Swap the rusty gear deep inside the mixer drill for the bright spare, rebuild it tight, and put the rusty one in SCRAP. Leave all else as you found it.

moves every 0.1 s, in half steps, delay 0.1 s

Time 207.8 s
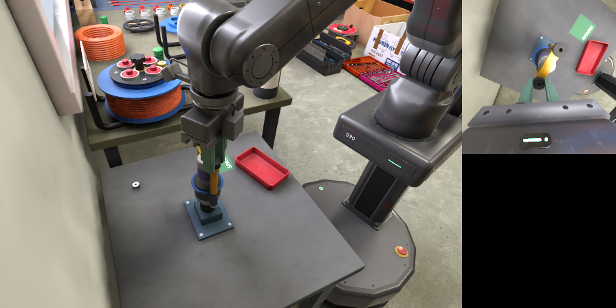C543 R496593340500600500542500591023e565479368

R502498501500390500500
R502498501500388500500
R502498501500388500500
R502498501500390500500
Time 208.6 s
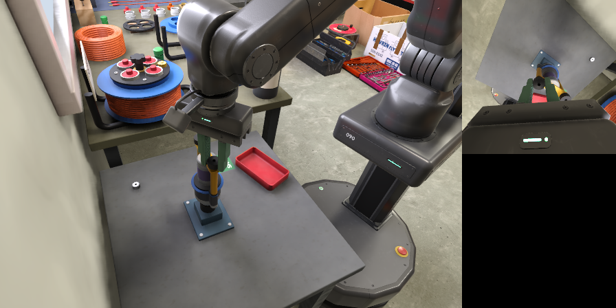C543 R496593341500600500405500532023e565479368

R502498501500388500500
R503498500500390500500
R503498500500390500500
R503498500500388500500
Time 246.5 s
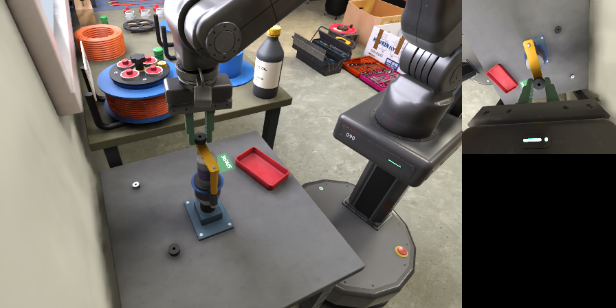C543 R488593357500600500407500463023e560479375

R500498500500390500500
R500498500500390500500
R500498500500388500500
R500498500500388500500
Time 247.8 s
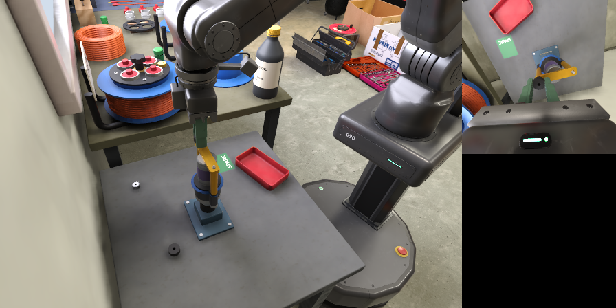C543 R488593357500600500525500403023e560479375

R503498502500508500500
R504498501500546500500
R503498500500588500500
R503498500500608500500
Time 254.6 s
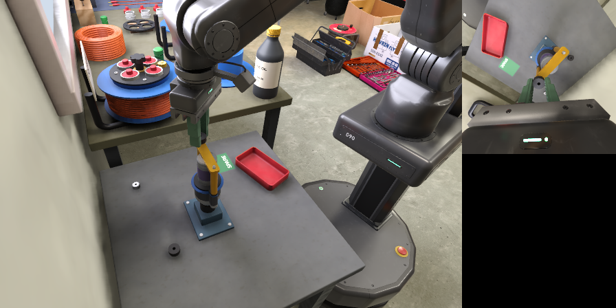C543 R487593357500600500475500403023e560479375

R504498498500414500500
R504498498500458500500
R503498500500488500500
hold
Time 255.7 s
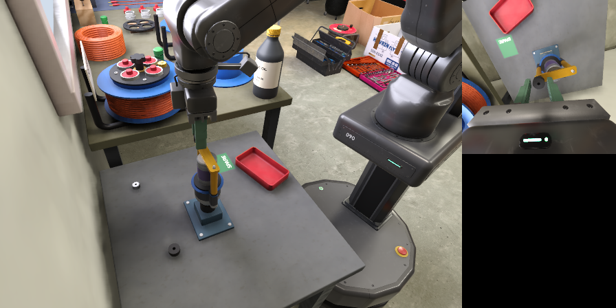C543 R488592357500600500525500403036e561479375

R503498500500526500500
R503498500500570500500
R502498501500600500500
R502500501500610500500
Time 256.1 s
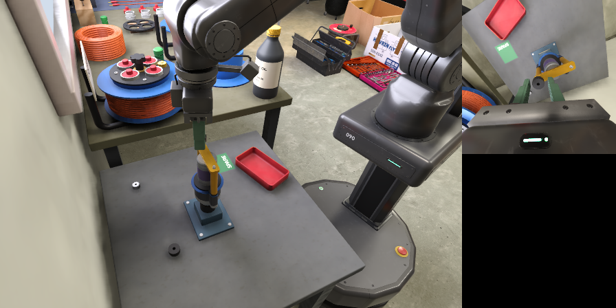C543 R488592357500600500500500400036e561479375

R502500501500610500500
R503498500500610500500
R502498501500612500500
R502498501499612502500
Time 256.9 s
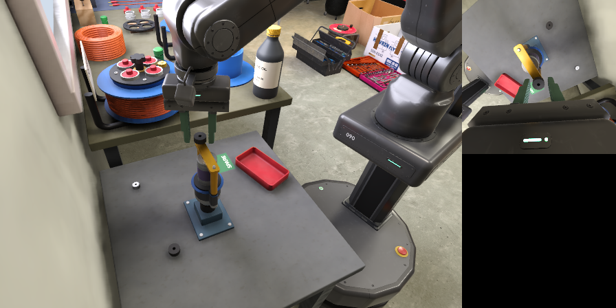C543 R488592357500600500400500509036e560479375

R502498501500610500500
R502498501500612500500
R502498501500612500500
R503498500500610500500
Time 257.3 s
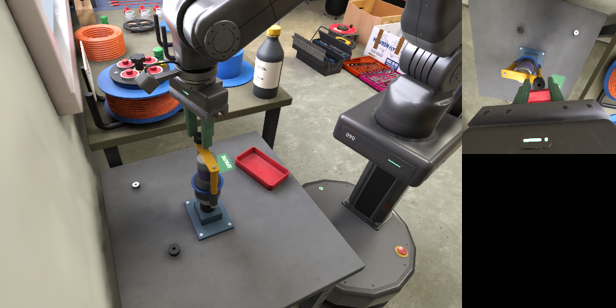C543 R488592357500600500440500580036e561479375

R503500500500610500500
R502500501500610500500
R502498501499610502500
R502498501499612502500
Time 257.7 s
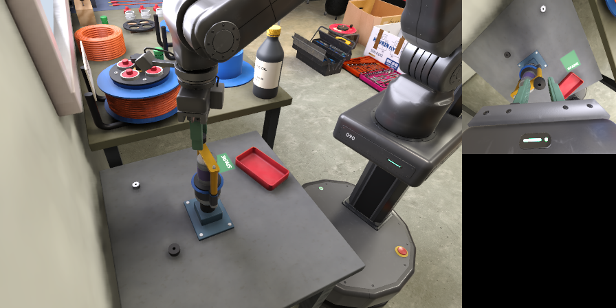C543 R488593357500600500519500598036e560479375

R503498500500612500500
R503498500500610500500
R503498500500610500500
R502498501500610500500
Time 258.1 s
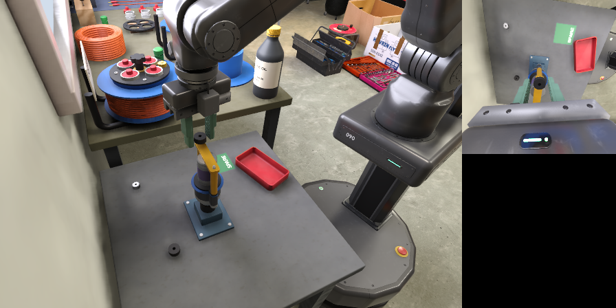C543 R488592357500600500586500551036e561479375

R500500500500586500500
R502500501499542502500
R503498500
R503496500500500500500
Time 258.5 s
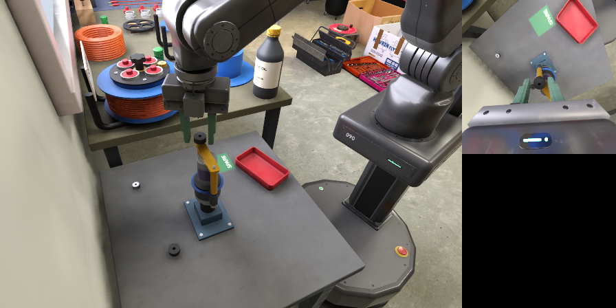C543 R488593357500600500600500494036e560479375

hold
R502500501
hold
hold
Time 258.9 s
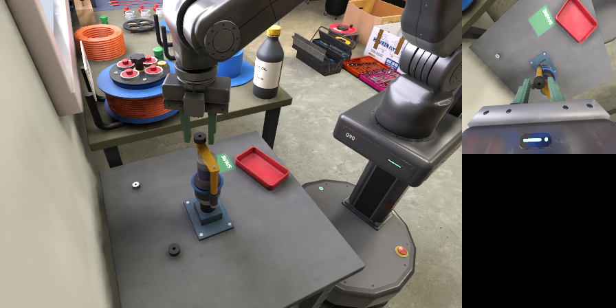C543 R488593357500600500600500494036e561479375

hold
R503500502
hold
R502498501
hold
R502498501500500500464
hold
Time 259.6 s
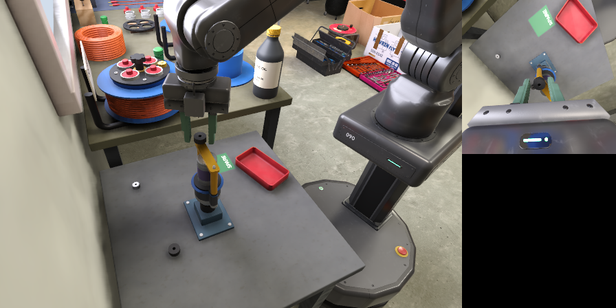C543 R488593357500600500600500494036e560479375

hold
hold
R501498498500492500500
R501498498500454500500
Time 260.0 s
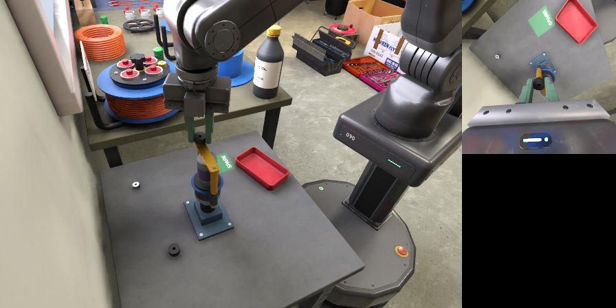C543 R488593358500600500600500494023e560479375

R501498498499412502500
R501498498499392502500
R501498498500388500500
R501498498500390500500
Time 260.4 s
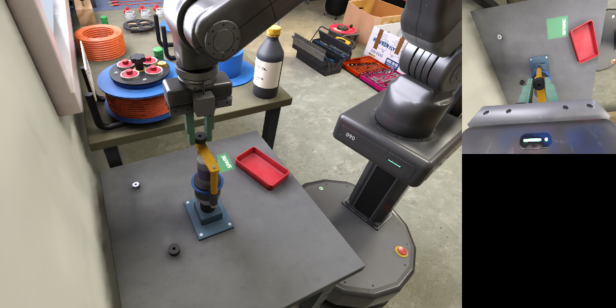C543 R488593357500600500588500547023e561479375

R503498500500390500500
R503498500500390500500
R503498500500390500500
R503498500500388500500
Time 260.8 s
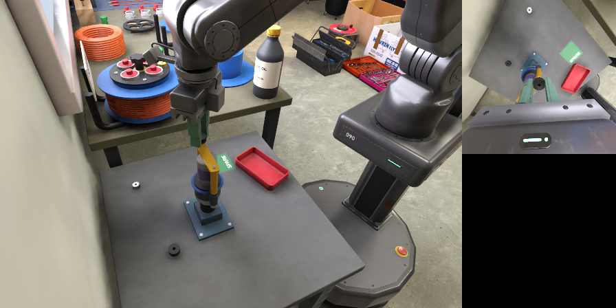C543 R488593357500600500525500597023e560479375

R502498501500388500500
R502498501500390500500
R502498501500390500500
R502498501500390500500
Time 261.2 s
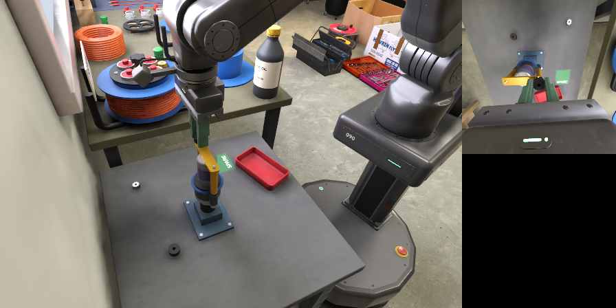C543 R488593357500600500444500583023e560479375

R502498501500390500500
R502498501500388500500
R502498501500388500500
R500498503500390500500
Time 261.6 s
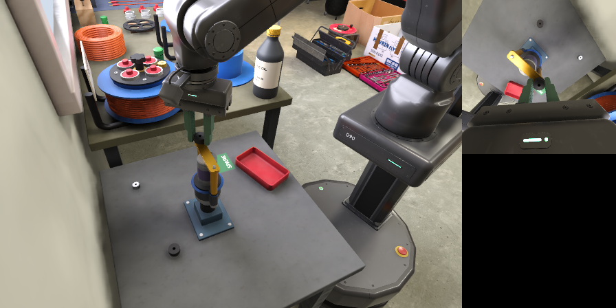C543 R488593357500600500401500514023e561479375

R500498503500390500500
R500498503500390500500
R500498503500388500500
R499498502500388500500
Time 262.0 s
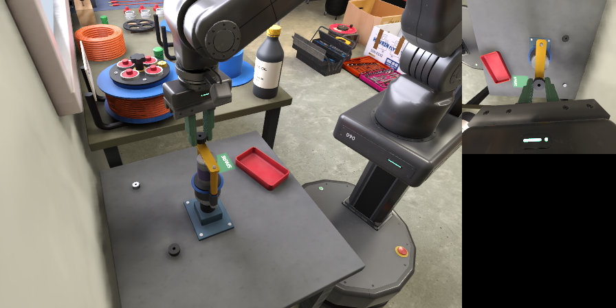C543 R488592357500600500423500436023e561479375

R499498502499390502500
R499498502499390502500
R499498502499396502500
R499498502500436500500
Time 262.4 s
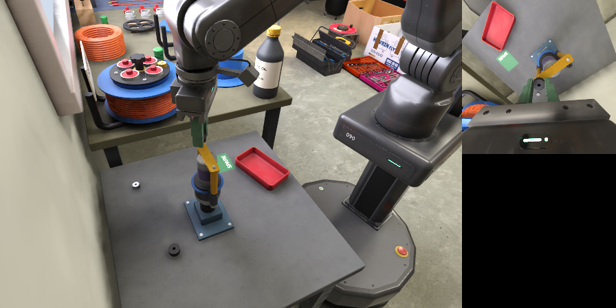C543 R488592357500600500496500400023e561479375

R500498500502478501500
hold
hold
R500498500499500502514
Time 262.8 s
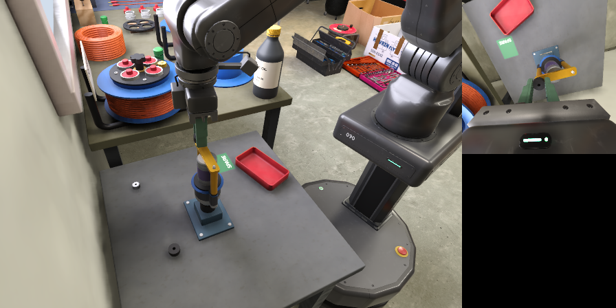C543 R488592357500600500525500403023e561479375

hold
hold
hold
hold
hold
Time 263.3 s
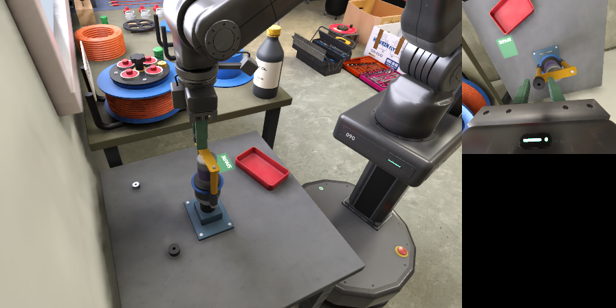C543 R488592357500600500525500403037e561479375

R502498501500510500500
R502498501500548500500
R502500501500588500500
R503500500500606500500
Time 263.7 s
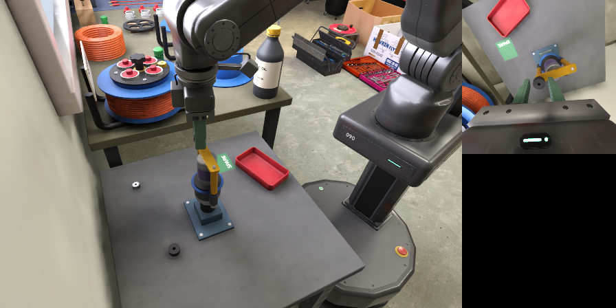C543 R488592357500600500509500400037e561479375

R503498500500610500500
R503498500500610500500
R502498501500610500500
R502498501500612500500
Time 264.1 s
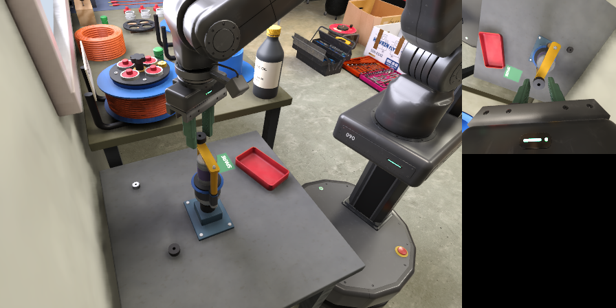C543 R488592357500600500434500425037e561479375

R502498501500612500500
R503498500500610500500
R503500500500610500500
R502500501500610500500
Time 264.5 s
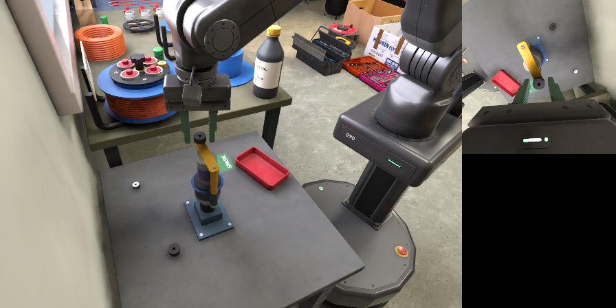C543 R488592357500600500400500499037e561479375

R502498501500610500500
R502498501500612500500
R503498500500612500500
R503498500500610500500
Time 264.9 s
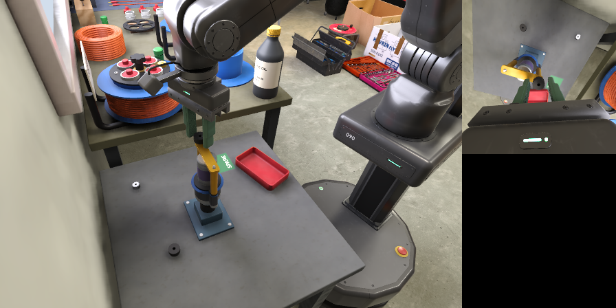C543 R488592357500600500432500574037e561479375

R503498500500610500500
R502498501500610500500
R502498501500610500500
R502500501500610500500
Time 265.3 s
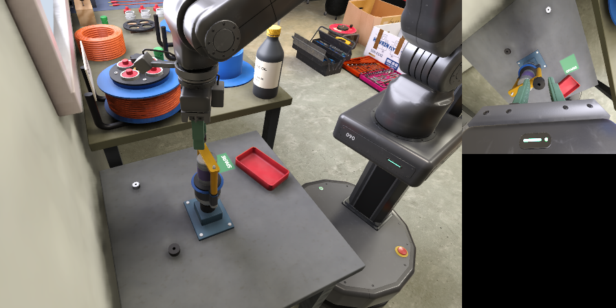C543 R488592357500600500509500600037e561479375

R503500500499612502500
R503498500499612502500
R502496501500610500500
R500498500500610500500
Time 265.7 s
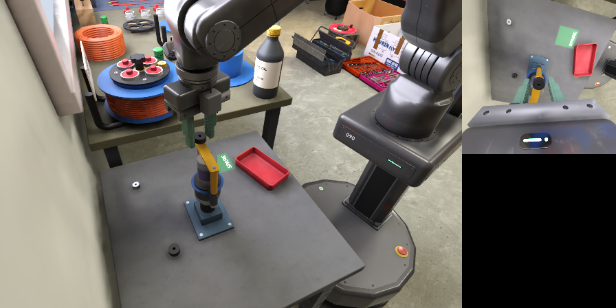C543 R488592357500600500580500560037e561479375

R500500500500604500500
R503500500500564500500
R503498500500522500500
hold
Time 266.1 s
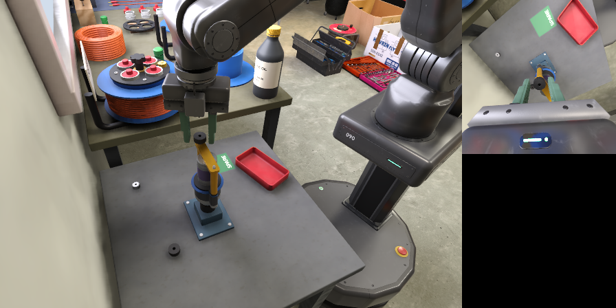C543 R488593357500600500600500495037e560479375

R502498501
R502498501500500500463
hold
hold
hold
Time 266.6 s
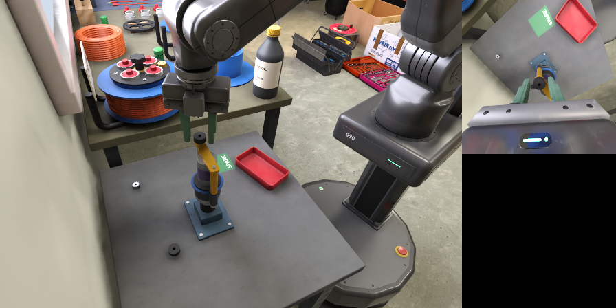C543 R488592357500600500600500493031e560479375

R502500501
hold
R502500501499492502500
R502500501499454502500
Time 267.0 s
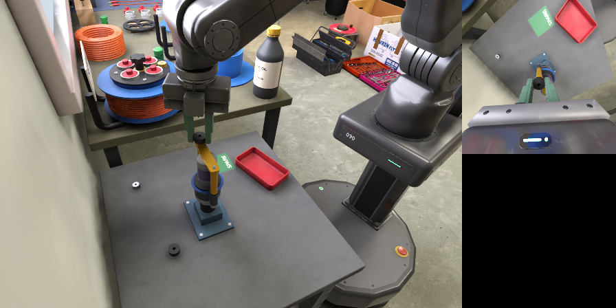C543 R488592357500600500600500494023e560479375

R502500501500412500500
R502500501500392500500
R502500501500390500500
R502498501502390501500
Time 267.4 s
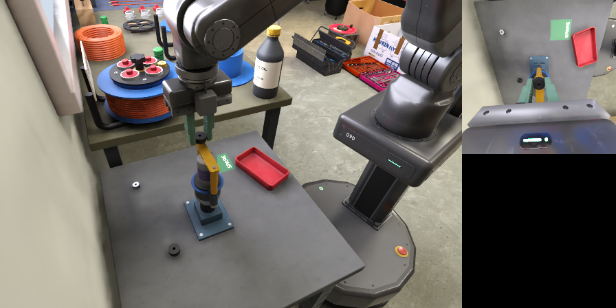C543 R488592357500600500583500556023e561479375

R500498500502390501500
R500498500500390500500
R502498501500388500500
R502498501500388500500
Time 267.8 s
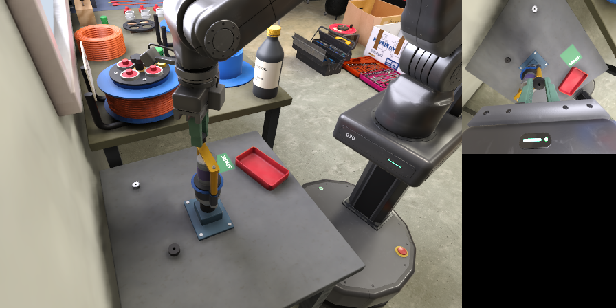C543 R488592357500600500515500599023e561479375

R502498501500390500500
R502498501500390500500
R502498501500390500500
R502498501499390502500
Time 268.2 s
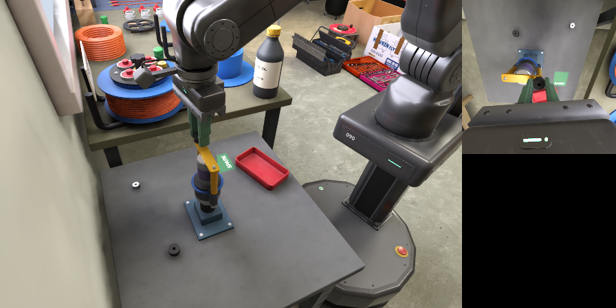C543 R488592357500600500436500577023e561479375

R502500501499388502500
R502498501502388501500
R502498501502390501500
R502498501500390500500
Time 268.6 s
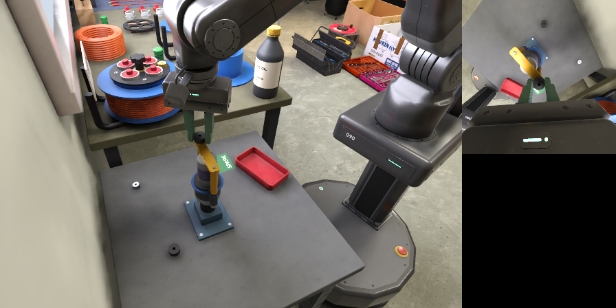C543 R488592357500600500400500504023e561479375

R502498501500390500500
R500498500500390500500
R500498500499388502500
R502496501499388502500
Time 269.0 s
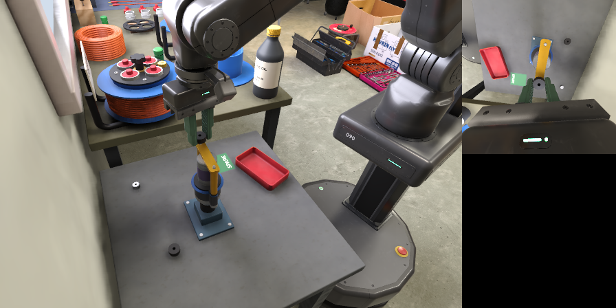C543 R488592357501600500430500429023e560479375

R502496501500390503500
R502496501502390501500
R502496501500396500500
R502498501500436500500
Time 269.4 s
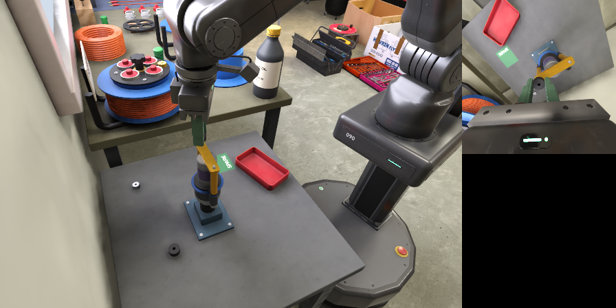C543 R488592357500600500506500400023e561479375

R503498500500478500500
hold
hold
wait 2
R500486503
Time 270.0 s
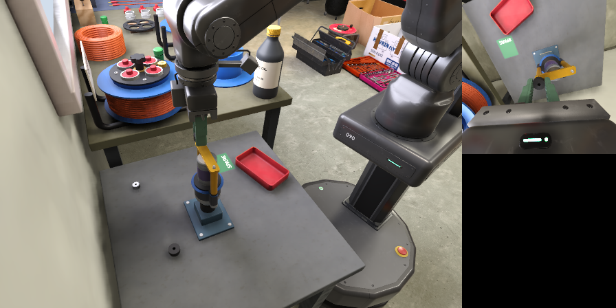C543 R488592357500600500524500403023e561479375

R496476505
R487480515500504500500
R474498528500508500500
R462528539500512500500
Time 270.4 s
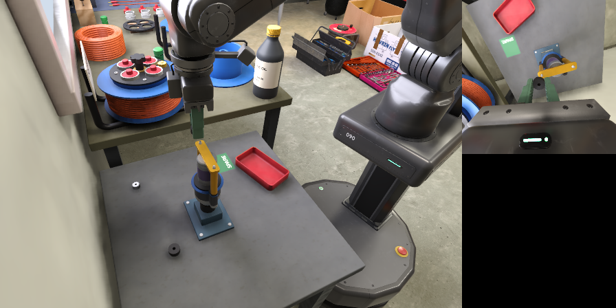C543 R486588360500600500522500403023e561478377

R458558544500512500500
R459578542499512502500
R464586538500510503500
R465588537502510501500
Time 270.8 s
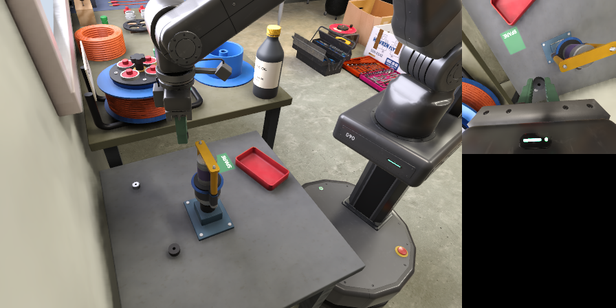C543 R476602369500600500513500401023e551485378

R467590535500510500500
R467590535499510502500
R467588535500510503500
R468588533502510501500
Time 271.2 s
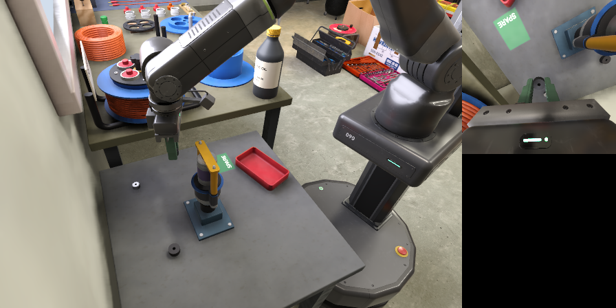C543 R468622376500600500506500400023e538499379

R470584530500508500500
R479572522499506502500
R492554511
R499536504
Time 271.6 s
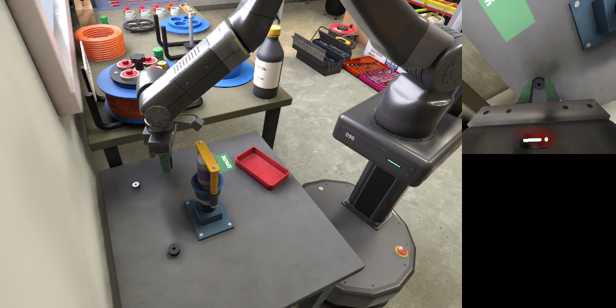C543 R463640382500600500500500400023e528513381

R500522500
R503510500
hold
hold
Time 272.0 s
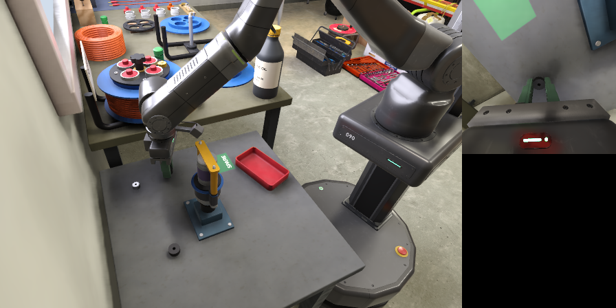C543 R462644382500600500500500400023e525517381

R503500500501500498513
hold
hold
hold
hold
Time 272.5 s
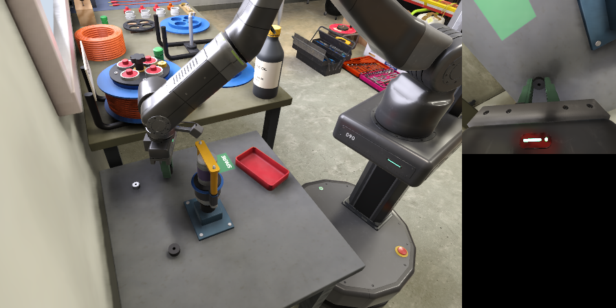C543 R462644382500600500500500400025e525517381

R503498500
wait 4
R501496498
hold
hold
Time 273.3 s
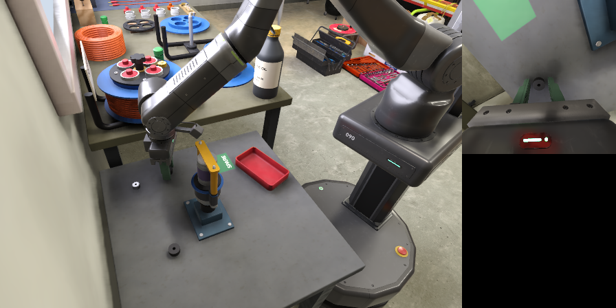C543 R462644382500600500500500400036e525517381

R503498500
hold
R503496500
R503484500
R504466498499502502500
R509440492499510502500
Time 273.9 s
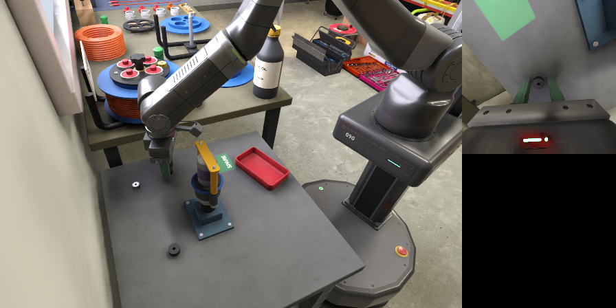C543 R462642382500600500500500400036e526516381

R519420481500518500500
R528408469500530500500
R538406459500540500500
R543406452500544500500
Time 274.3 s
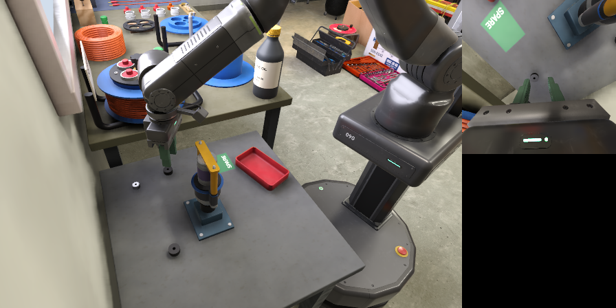C543 R467625377500600500482500402036e533504380

R544406453501546498500
R543406455501546498500
R542406454500546500500
R544410453500546500500
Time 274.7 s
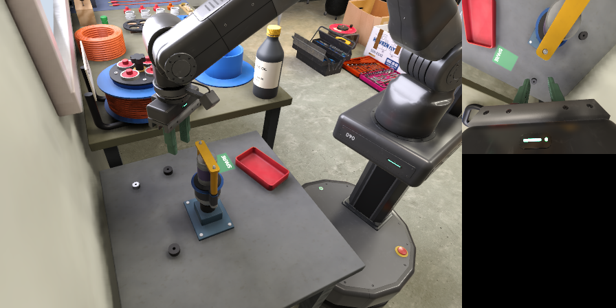C543 R476604367500600500450500413036e547490377

R546418452498548499500
R552444444498556499500
R555474439500560500500
R547506450500548500500
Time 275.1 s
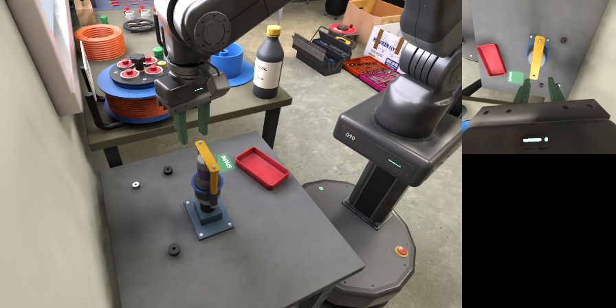C543 R486590355500600500420500440036e560480375

R531526468498532499500
R513530485498518499500
R506524495
R503514500500500500500
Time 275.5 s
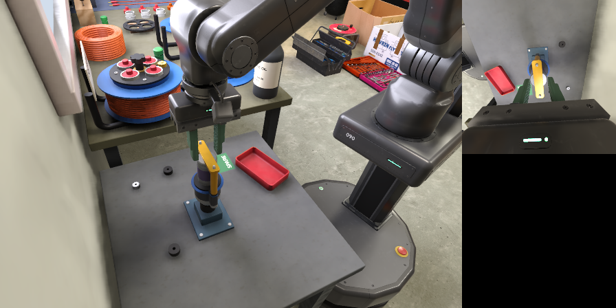C543 R492595349500600500409500458036e562479371

hold
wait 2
R502498501500500500464
hold
hold
